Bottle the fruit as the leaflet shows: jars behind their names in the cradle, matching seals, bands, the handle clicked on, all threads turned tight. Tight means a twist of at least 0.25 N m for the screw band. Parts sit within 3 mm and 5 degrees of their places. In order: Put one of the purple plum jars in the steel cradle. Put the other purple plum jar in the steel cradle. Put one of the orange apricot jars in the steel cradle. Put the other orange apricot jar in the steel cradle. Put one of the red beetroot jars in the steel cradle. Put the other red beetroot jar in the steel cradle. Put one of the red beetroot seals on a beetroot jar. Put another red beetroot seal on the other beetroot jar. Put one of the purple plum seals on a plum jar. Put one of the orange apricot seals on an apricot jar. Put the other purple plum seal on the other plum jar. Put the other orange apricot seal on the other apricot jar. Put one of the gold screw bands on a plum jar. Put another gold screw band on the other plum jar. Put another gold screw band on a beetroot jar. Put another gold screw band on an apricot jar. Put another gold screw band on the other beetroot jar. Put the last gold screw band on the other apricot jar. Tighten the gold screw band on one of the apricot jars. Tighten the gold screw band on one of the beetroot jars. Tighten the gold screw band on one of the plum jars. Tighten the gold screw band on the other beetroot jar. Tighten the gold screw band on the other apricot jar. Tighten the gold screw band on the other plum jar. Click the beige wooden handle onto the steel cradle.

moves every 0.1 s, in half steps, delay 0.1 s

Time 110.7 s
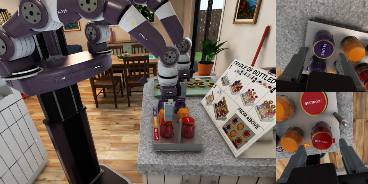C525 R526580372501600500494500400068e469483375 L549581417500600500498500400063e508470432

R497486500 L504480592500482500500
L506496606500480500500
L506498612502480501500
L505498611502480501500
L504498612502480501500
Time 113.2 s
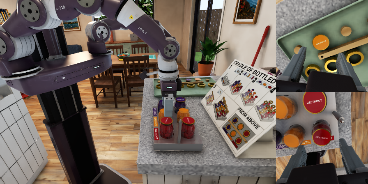C525 R526577372501600500494500400068e468480375 L558595539499600499580500440063e510500503

L498560499501484498500
L497544498501488498500
L497524498
hold
hold
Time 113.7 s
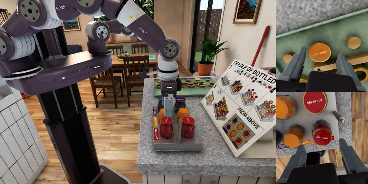C525 R526577373501600500494500400068e468480375 L558608539499600500586500449063e510514503

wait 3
R497498500
hold
R497498500
hold
hold
L494502498
L491508498501500498500
L488516496
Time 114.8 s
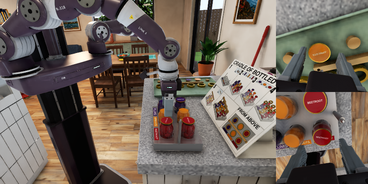C525 R526577373501600500494500400068e468480375 L558608539500600500586500449063e510514503

L488518496
L491514498
L496508499
hold
L496498499500500500483
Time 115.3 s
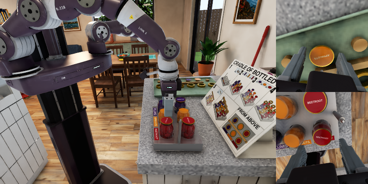C525 R526577373501600500494500400068e468480375 L556612539500600500586500449063e509517503

L496496499
L496498499500502500500
L497498498
hold
L497498498500500500497
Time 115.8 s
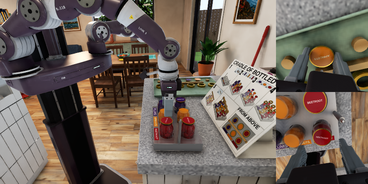C525 R526577373501600500494500400068e468480375 L556613539500600500586500448048e509517503

hold
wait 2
R492498481 L496488499
R486498462 L496476499
R483496455 L496452499498504499500
R484498458 L497430498498508499500
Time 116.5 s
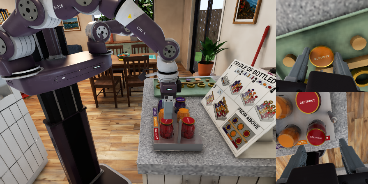C525 R525577368501600500494500400068e468479373 L556609539500600500585500448048e510514503

R489498474 L496410499500512500500
L496394499500518500500
L495392496500520500500
L496400489500518500500
L495426464499518502500
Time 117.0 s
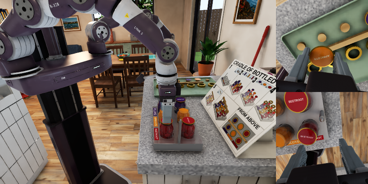C525 R523576363500600500494500400068e467478370 L556584538501600500577499436048e508492503

L493454432499520502500
L494478408499520502500
L493492395499518502500
L491498391500518500500
L491498391500520500500
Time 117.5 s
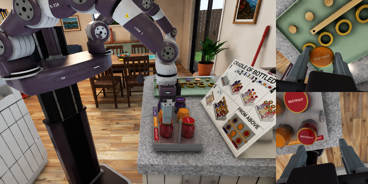C525 R524577363500600500494500400068e467478370 L555576520501600500566500425048e507475492

L491498391499520502500
L491498391497520500500
L492498390497520500500
L491498391499518502500
L492498390500518500500
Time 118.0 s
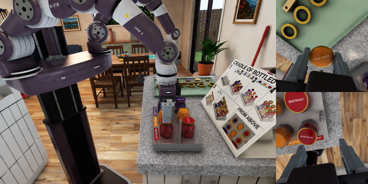C525 R524576363500600500494500400068e467478370 L553576490501600500551500414048e508467476

L491498388498520499500
L491498391497520500500
L491498391497520500500
L494498391498520499500
L492500390498520499500
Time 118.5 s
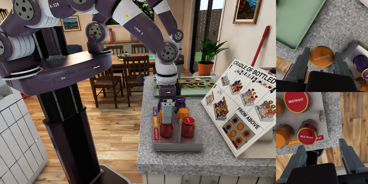C525 R524576363501600500494500400068e467478370 L551576458501600500533500405048e508464459

L491500388499518502500
L491498388499518502500
L491498388497520500500
L492498390498520499500
L492498390498520499500
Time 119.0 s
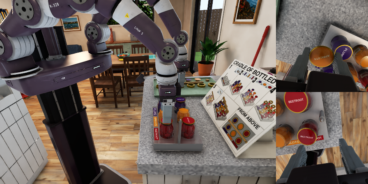C525 R524577363501600500494500400068e467478370 L549576428500600501515501401048e507465441

L491498391497520500500
L491498388497520500500
L490500393498518499500
L492498414498514499500
L493498440498510499500
